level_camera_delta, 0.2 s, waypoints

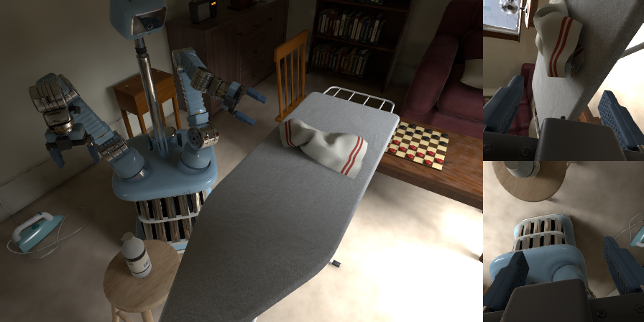R -512 614 713, 0 100 0, -98 0 -20, 94. L 53 563 920, 87 38 -33, -37 93 9, 94. Camera 1521, 0 65 76, 100 0 0

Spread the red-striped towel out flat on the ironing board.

R500500500500500500500 L513498511503497494500
